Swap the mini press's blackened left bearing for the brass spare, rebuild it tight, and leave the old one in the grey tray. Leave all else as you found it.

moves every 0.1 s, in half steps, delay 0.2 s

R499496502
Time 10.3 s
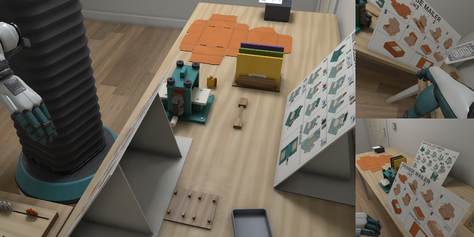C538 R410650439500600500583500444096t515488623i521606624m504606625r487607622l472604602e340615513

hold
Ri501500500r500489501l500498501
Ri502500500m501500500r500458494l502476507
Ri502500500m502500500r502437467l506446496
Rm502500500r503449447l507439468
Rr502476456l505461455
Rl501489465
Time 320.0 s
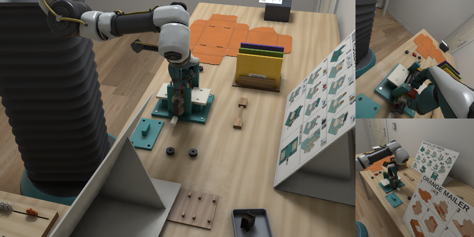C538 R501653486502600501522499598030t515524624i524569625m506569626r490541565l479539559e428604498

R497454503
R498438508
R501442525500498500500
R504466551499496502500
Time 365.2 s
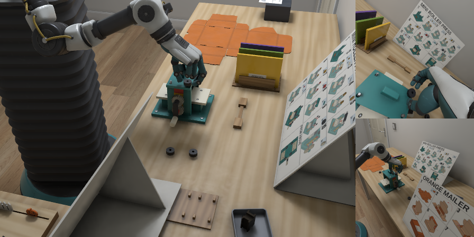C538 R507646485499600499599501487031t515524624i524570625m506570625r490541565l479539560e409622504

R498496499504402499500
R499496502504404501500t500504500i500495500m500496500
R499494502502404501500t500504500i500495500m500495500
R499494502502412501500i500495500
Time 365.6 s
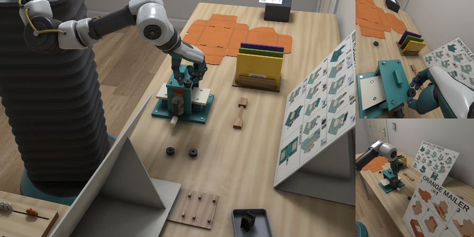C538 R507646484500600499582501557023t515528624i523565625m506566625r490540566l479539560e414612494

R499498504502444501500t500499500i500495500m500495500
R497502503502484501500i500499499m500495500
R496500501500538500500m500495500
R496498499498578499500i500501500m500495500
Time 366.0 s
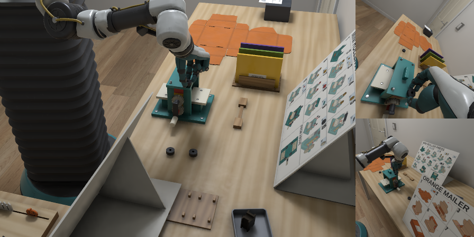C538 R507646485500600500551500586019t515527625i524561626m506561625r490540566l479539560e426605496

R496496501500594500500t500503500i500499500m500499500
R495496503500598500500t501510498i499495499m500495497r500500498l500500499
R497498503500598500500t502517495i499492497m500492495r500500497l501500497
R499498504499600498500t502518494i498491497m499488494
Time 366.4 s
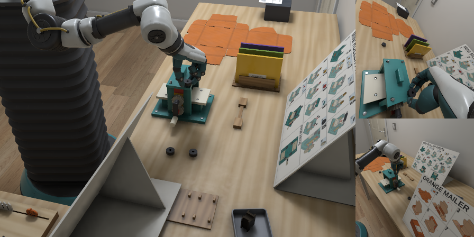C538 R507646484499600500593501538018t515529624i524562625m506561626r490540566l479539560e411615495

R499496504498602499500t502517495r500500497l501501497
R499496502500606500500m499488495r500500497l501500497
R499496502500610500500i499491497
R499496502498612499500r500500497l500500498
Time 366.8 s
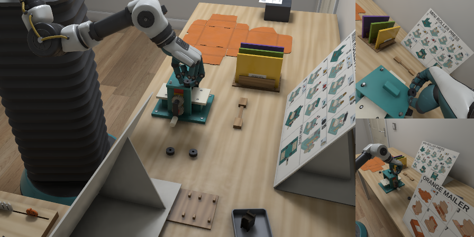C538 R507646484500600501593501464016t515530624i523560625m506560626r490540562l479539556e410624509

R499496504498614501500
R499496504498614501500t502518495i498493498r500501497l500501498
R499496504498614501500
R499496504498614501500
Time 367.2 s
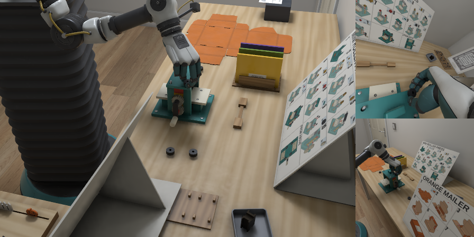C538 R507647484500600501537501407015t515529624i524560625m506560626r491540559l479540553e423623526

R499496504498608501500r499501499l500501499
R499496504499594502500
R499496504500586500500t502517495
R499492504500562500500t501508498i500496499m500495498
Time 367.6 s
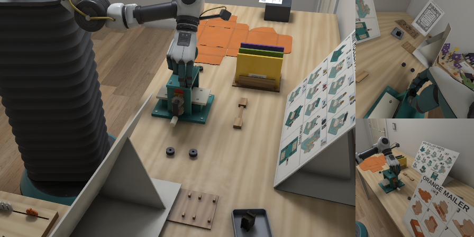C538 R507647484500600501461500408015t514530624i523560625m506560626r490541557l479541552e440609531

R499490504500532500500t500499500i500501500m500500499r501500500l500499500
R499490504500490500500t500497500i500502500m500502500
R499490504498450499500t501496500i499504500m500503500
R497492503500424500500t501494500i500507500m500508499r500499502l500500502
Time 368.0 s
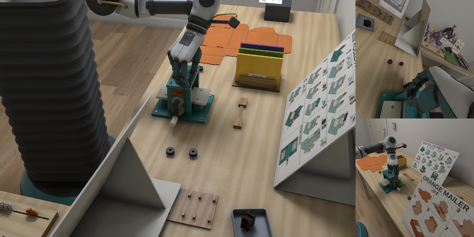C538 R507646484500600501440500420019t514528624i523562625m506563626r491541557l478540552e445602530

R497496503500408500500t501497500i500507500m500508499r500497503l501499504
R498498501500396500500m500505499r499499506l500499503
R498498501500390500500i500502500m500501500r499500504l500499505
R498496501501388498500m500499500r500500503
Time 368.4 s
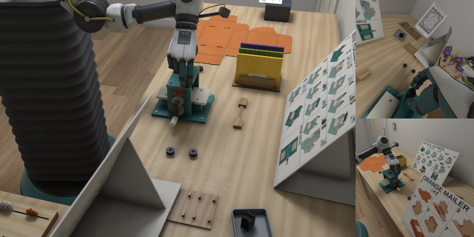C538 R507646485499600501502501400031t515524624i523569625m506571625r491539561l479539555e431618529

R498496501501388498500r500500502l500501503
R498496501500388500500r500500502l501500502
R499496502500390500500
R499496502501392498500r500501502
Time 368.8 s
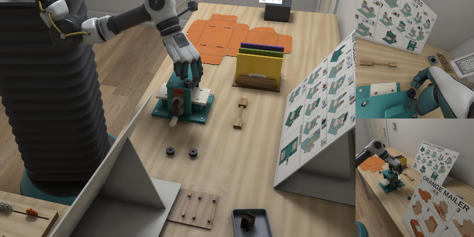C538 R507646484499600500568500427031t515524624i523570625m506570625r490539564l478539559e418625521

R499496504502396499500
R499496504502400499500i501499500m500499500
R499496502502402501500t500504500i501495500m500495500
R500494500504404501500
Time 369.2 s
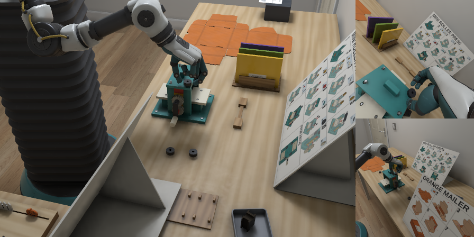C538 R507646485500600498600500508031t515524624i523569625m506569625r490540566l479539560e408619499

R500494500504402501500t500504500i500495500m500495500
R498496499502404501500t500504500i500495500m500495500
R498496501502416499500i500495500m500495500
R499498504502448499500t500504500i500495500m500495500
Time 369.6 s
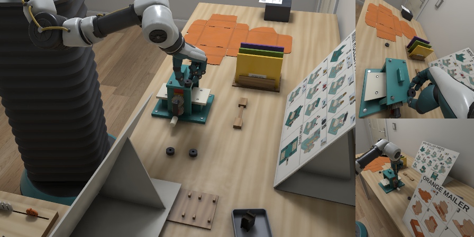C538 R507646484500600499569501572020t515529624i524563625m506563625r490540566l479539560e419609495

R497500503502478501500t500504499i499498499m500499499
Rt500512496i499496498m500498498r500500498l500501498
Rt501519494i498493497m500495497r500500497l501500497
Ri498491497m500493497l501500497
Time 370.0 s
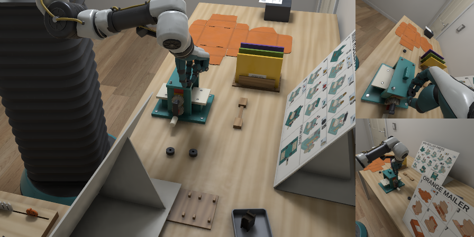C538 R507646484500600500550500587017t516529624i524562625m506561625r490540566l479539559e426604496

Rm500492497r500500497l501500497
R499498504498512499500r500500497
R499498502498548499500l500500498
R498498501500580500500t501518494r500500497l500500498
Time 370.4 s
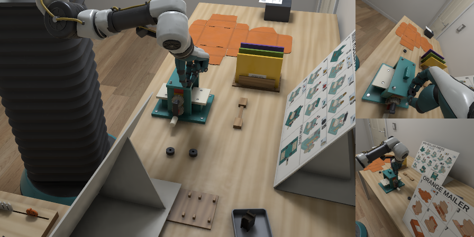C538 R507646484500600500553500585016t516530624i523561625m506561624r491540562l480539556e425605496

R497498503500594500500
R499498502500598500500r500500497l500501498
R499498502501600498500
R499498504499600498500
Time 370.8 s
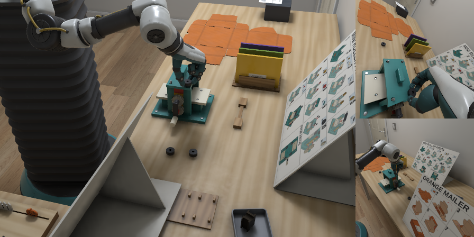C538 R507646484499600500593501536016t515531624i523561625m506561625r491540559l479540553e411615495

R499498502498604499500t501517495r499501499l500501499
R501498502500606500500
R501498502498608499500
R499498502498612501500i499493498r500501499l500501499
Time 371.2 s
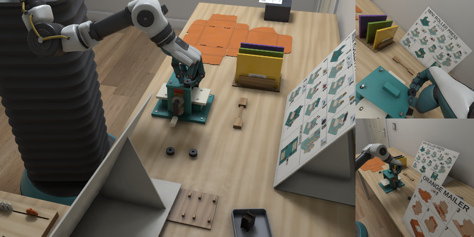C538 R506646484500600501596500471016t515531624i523561625m506561625r490541557l479541552e408622504

R499498502498614501500
R499498502498614501500
R499498502499612502500t503518495r500502499
R499498502499612502500
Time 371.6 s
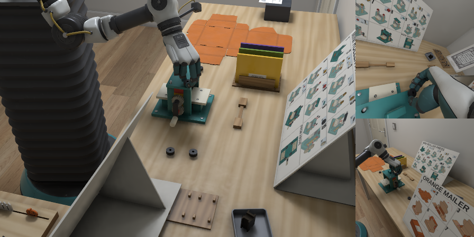C538 R507646484500600501544501410015t514530624i524560625m506562625r490542556l478542551e419624523

R498496501498606501500
R497496503498594501500
R499496502498584499500t504516495i499494498
R498494501500558500500t502507498i500497499m500496499
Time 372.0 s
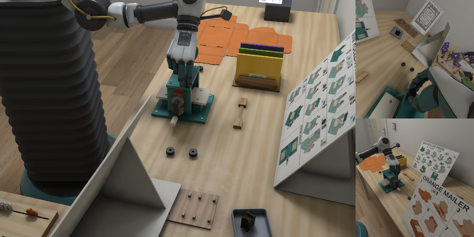C538 R507646484500600500459500409015t513531624i524560625m506562625r490543556l478542551e440608531

R497490503500528500500t500499500i500501500m500500499
R499490502500486500500t500497500i500502500m500502500
R499492502500446500500t500496500i499504500m500504500
R497494503500422500500t500494500i500507500m500506500r500499502l500499501
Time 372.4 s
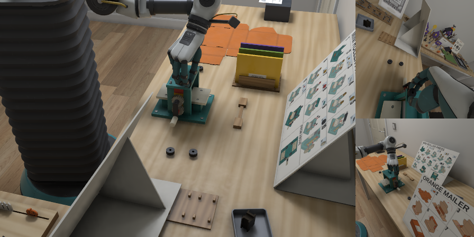C538 R507646484500600500437500422018t514530624i524562625m506563625r490543556l478542551e447600530

R495496503500406500500t501496500i500506500r500498506l500499503
R498496501501394498500m500503500r500499504l500499504
R498498501501388498500r500497504l501497504
R498496501498388499500r500498504l501499505
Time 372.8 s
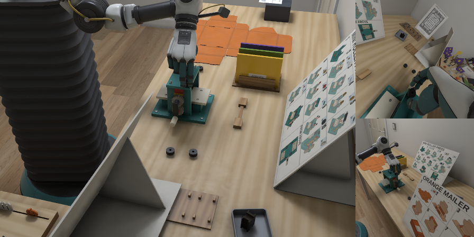C538 R507646485500600501504501400030t514524624i524568625m506569625r490541560l478541554e430618529

R498496501498390499500l501499504
R499496502500390500500
R499496502502390499500r500500502
R498496501502392499500l500500501
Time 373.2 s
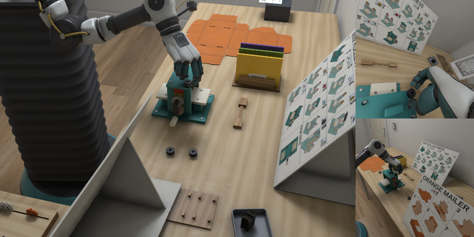C538 R507646484499600499577500436030t514524624i524569625m506569625r490539564l479539559e415625517

R498496501502396499500r500501501
R499496502502398501500t501502500i500498500m500498500r500501501
R499496502502400501500t501504500i500496500m500495500
R499496502504404499500t500504500i500496500
